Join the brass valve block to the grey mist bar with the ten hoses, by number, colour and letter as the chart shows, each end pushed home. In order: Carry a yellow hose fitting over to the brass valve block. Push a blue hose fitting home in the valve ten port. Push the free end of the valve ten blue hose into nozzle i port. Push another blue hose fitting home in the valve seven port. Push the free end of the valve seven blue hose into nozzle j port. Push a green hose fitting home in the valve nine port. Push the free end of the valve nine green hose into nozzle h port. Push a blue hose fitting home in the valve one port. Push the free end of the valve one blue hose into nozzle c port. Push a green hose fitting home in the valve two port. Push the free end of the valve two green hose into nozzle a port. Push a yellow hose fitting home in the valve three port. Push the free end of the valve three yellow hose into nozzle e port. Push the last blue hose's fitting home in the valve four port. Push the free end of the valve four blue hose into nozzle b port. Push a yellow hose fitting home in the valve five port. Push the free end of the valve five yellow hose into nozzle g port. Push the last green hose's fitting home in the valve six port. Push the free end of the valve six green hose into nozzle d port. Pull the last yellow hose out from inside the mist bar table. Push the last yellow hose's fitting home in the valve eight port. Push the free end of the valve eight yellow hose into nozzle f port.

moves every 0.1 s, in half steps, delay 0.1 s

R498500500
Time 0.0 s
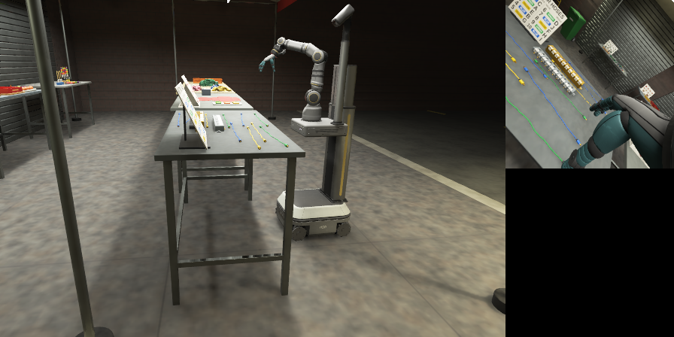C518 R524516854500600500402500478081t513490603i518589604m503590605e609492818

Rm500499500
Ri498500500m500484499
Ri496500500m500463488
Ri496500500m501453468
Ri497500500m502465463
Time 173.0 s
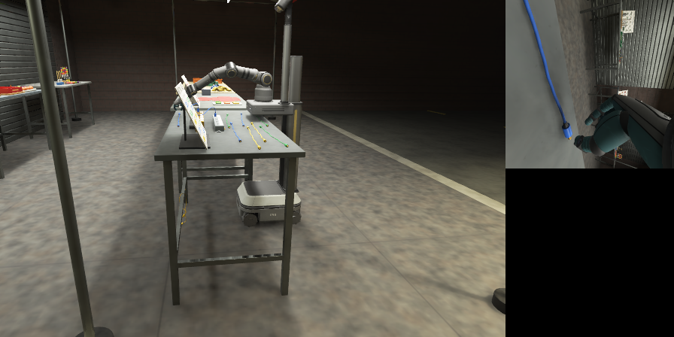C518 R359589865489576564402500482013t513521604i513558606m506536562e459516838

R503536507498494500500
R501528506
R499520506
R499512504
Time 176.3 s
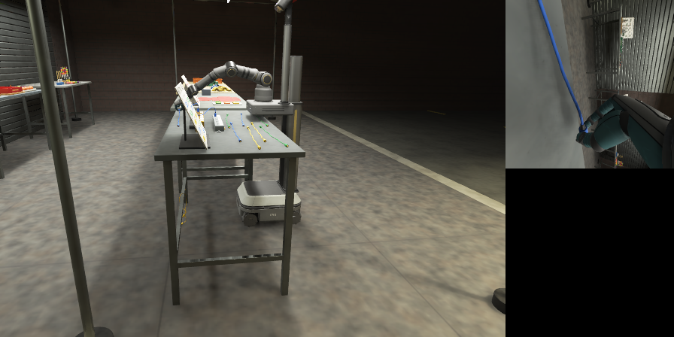C518 R359590866486577562403501477004t513527605i513549605m506538553e459514839

R500496500
R500488500
R502470500500500502500
R503432505495506509500i501494498
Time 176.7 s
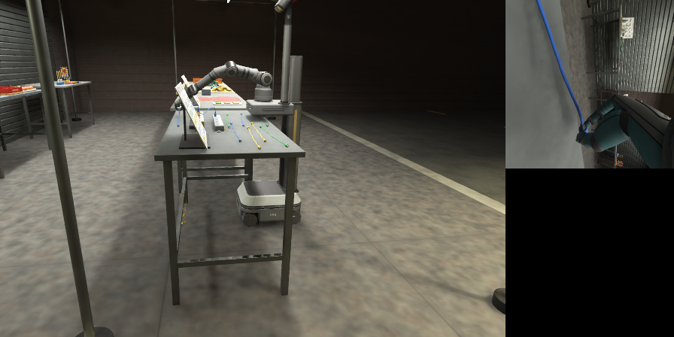C518 R359590866486577562403500477004t513527605i513549605m506537553e459514839

R507394507489514517500
R508378511479524529500m500500501
R512384512474532539500t500506498
R512400514469538544500t500507498
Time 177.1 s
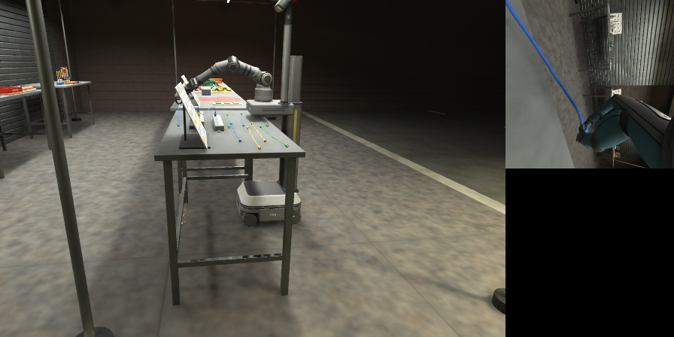C518 R360578867484579560402493483004t513527605i513549605m506537554e463506838

R512410512467540546500e540478449
R512416514467540548500t501508497i501492497e538486451
R514420514467540548500t501509497i501491497m500500499e535492453
R516422515468540550500t502511497i502490497e533498454
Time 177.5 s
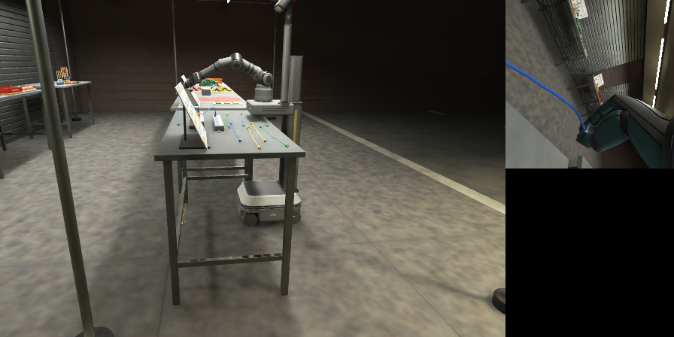C518 R361562868474584548406466509003t513527604i513549605m506537554e469501830

R516424515468542550500t501509497i501491497e533500458
R516424515468542550500t501510497i501490496e529498466
R514424514466542550500t501512497i502489496
R514426514467540548500t501513496i502488495
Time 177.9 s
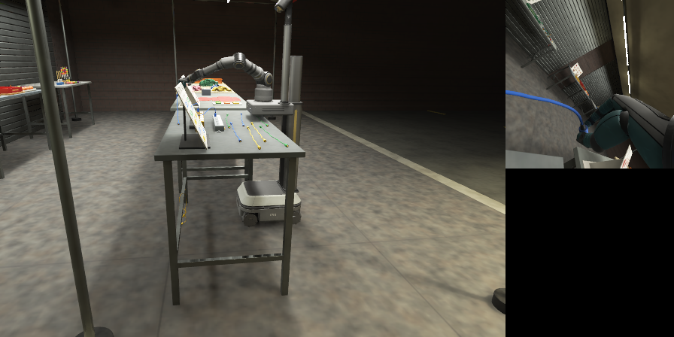C518 R364550870462583541422448535003t513527604i513549605m506537553e474500824

R514428514467540548500t502511496i502490496m500500499e521494483
R516428515469540548500t501510497i501491497e518488491
R516428515468542550500t501508498i501493498e517486494
R516428515468542550500t501505499i501495499e512486498
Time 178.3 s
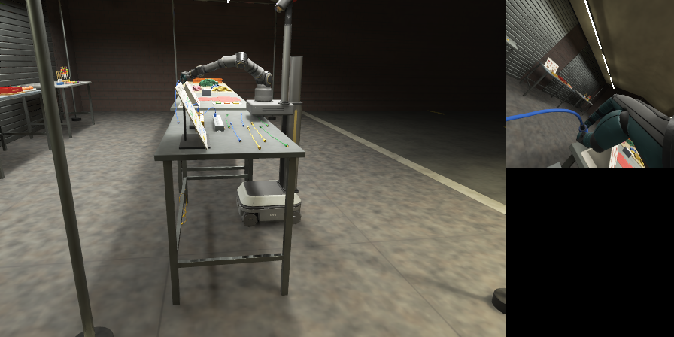C518 R365540872451580535443440557003t513528604i513549605m506537553e478499821

R514428514468540550500m500500501e510484503
R514428512467540548500
R514428512467540548500t501506498m500500502
R514430512467540548500e500482516
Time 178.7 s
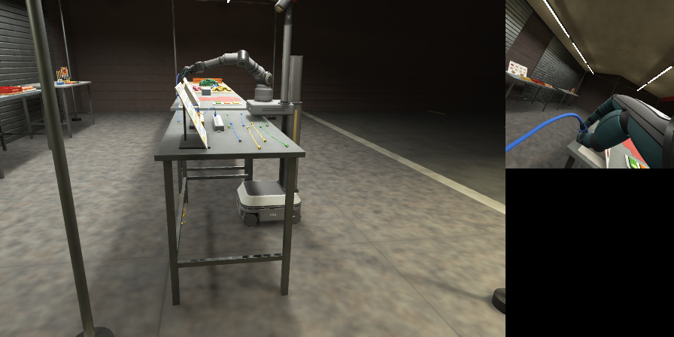C518 R367527874438570534477442578004t513527604i514549606m506537553e480497821

R514430512468540548500e497484518
R514430512468540548500e493486521
R514428512468542548500e490486525
R514426514467542548500
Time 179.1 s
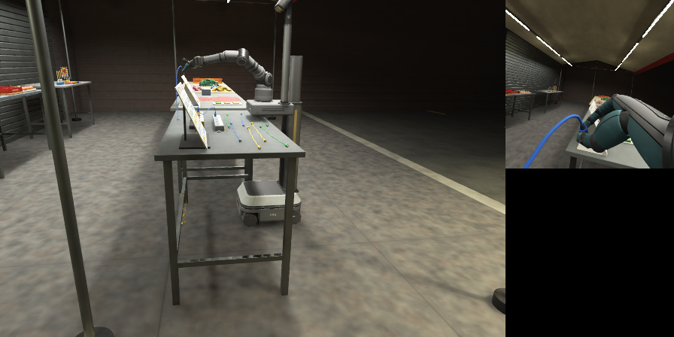C518 R369518875430561536504453588004t513527604i514549606m506537554e480494824

R512426512466540550500
R512424514466540550500
R514422512468540548500t502507498i501493497
R516412515471536544500t502509498i501492497m500500499e471492544
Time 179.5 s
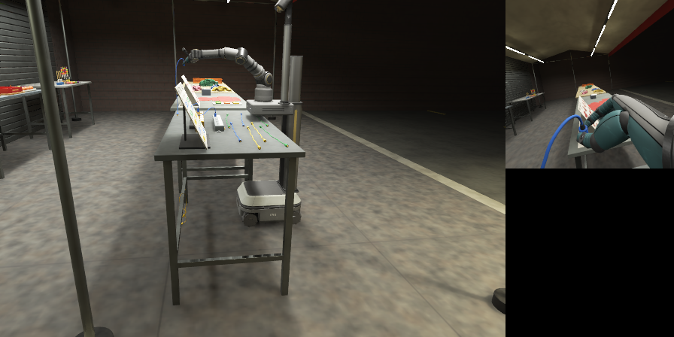C518 R371506877424549542534475591004t513527604i514549606m506537554e477493828

R518404515474532537500t502510497i501491496
R520414515482522526500t501509498i501492498
R528438514t501506499i500495499
R552470516495498503500t501507498i501494498
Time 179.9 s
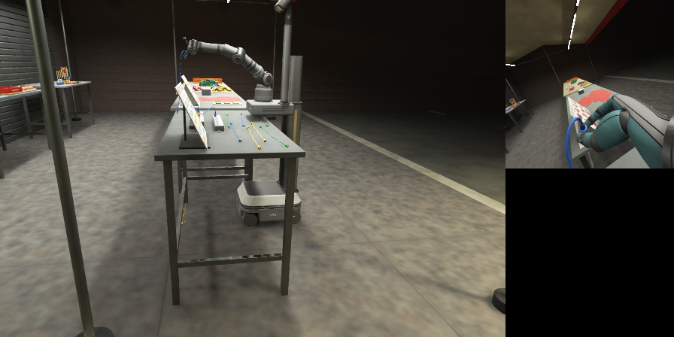C518 R373492879423540549552496585003t513527604i513549605m506537554e474492834

R580496520499486496500t501506498i501494498
R599516525498470490500m500500501
R603536528495456481500t501508498i501493498
R591548526493450477500t501510497i501491497m499500500e651408557
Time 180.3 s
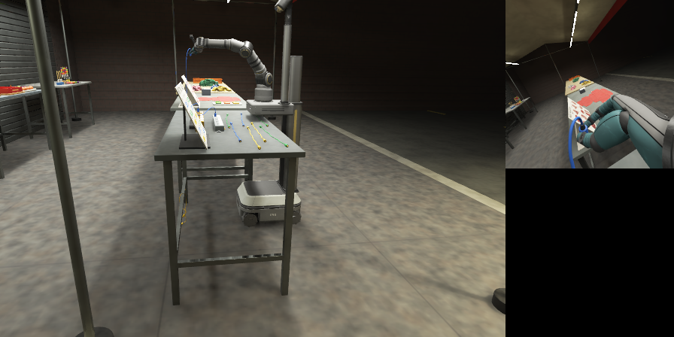C518 R385489882420541543547498588004t513527604i513549605m506537554e486482833

R577554524493450477500t502511497i502490497e630428578
R564558520495452477500t502512496i502488496m500500499e610450573
R562560519494452475500t502513496i502487495e596472547
R564562520494450475500e592486520
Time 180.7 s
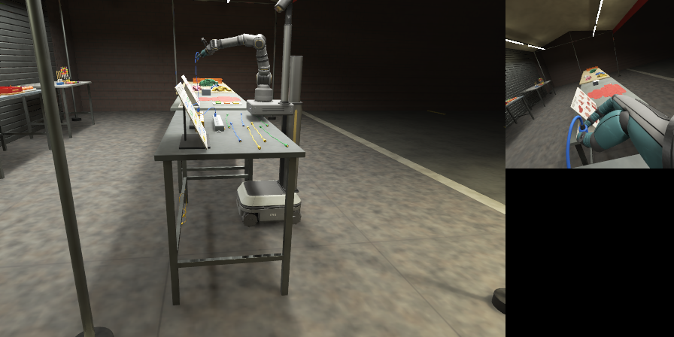C518 R397496885416550520521496598003t513528604i513549605m505537554e508469842

R571562523494448475500
R579562524493446477500
R575560524494456483500
R564556520496470489500
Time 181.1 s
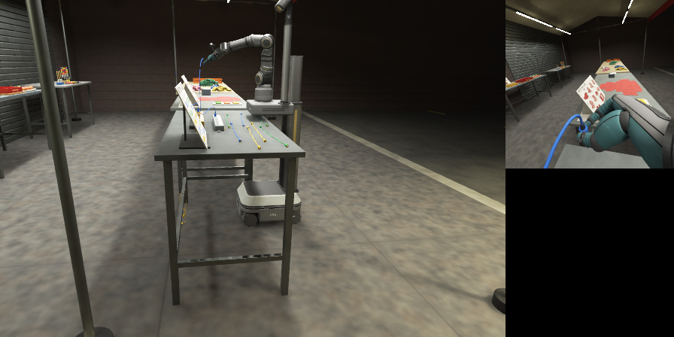C518 R408506887422562496493498600003t513528604i513549605m506537553e522468844

R546548515e539504510
R529538508
R516526504
hold
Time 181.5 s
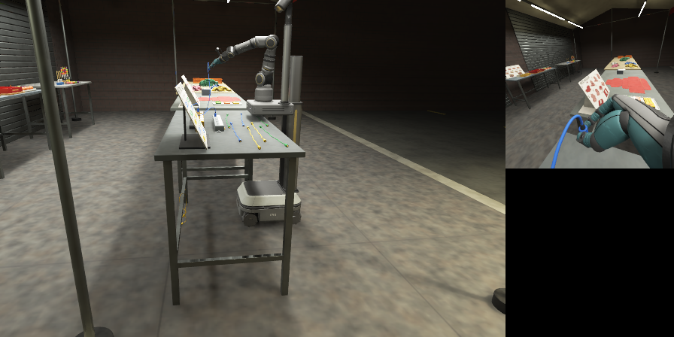C518 R415513889424564488484499599003t513528604i513549605m506537553e530468846

Rt501509497i501492497m500501499
Rt501506499i500496499
Ri501495499m500500501
hold
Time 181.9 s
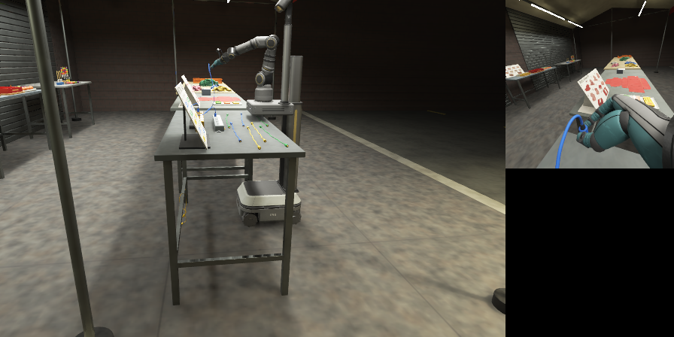C518 R416515889424564488484499599004t513527604i513550605m506538553e530468846

Ri501494498
hold
hold
R499492494t502507498i501493498
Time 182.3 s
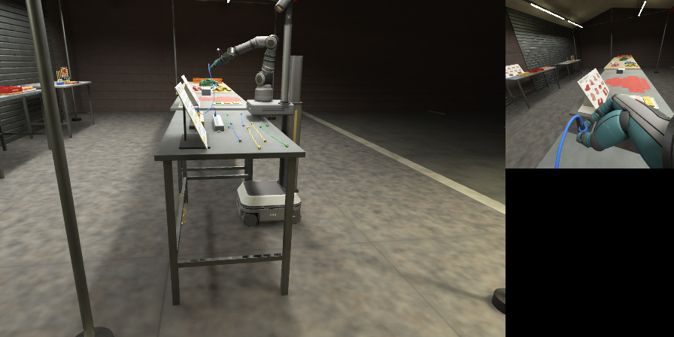C518 R416515889425564488484500599004t513527605i513550605m506538554e530468846

R497486479t501509497i501492497
R495494437500496500500t501510497i501490497m500500499
R492508394500492500500e518508487
R489532359500486500500
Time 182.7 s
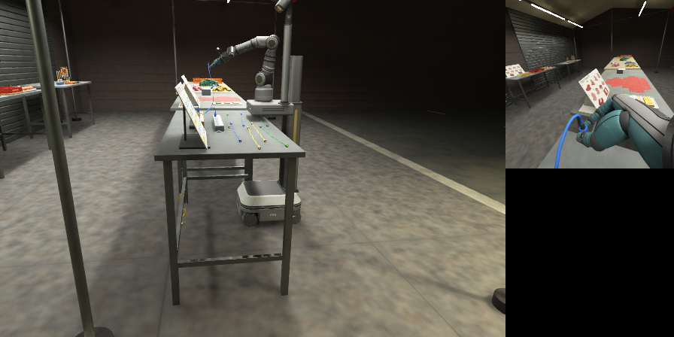C518 R416513885425564487483500599003t513528604i513550605m506538554e531469845

R489550345500480500500
R488566338498472498500
R488574338498468498500t501512496i502488496e493510469
R488580338498464498500t502514495i503486495e486512459
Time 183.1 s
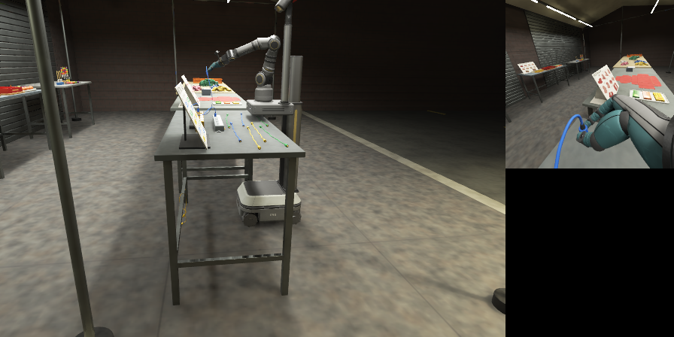C518 R415521861426564480473499596003t513528604i513549606m506538553e533470842

R488580340498464500500t502516494i503484494e482518447
R488582340498462498500t502517494i503482493e479524438
R488582340496462497500t502519493i502480492
R488582340496462497500t503520492i502479490
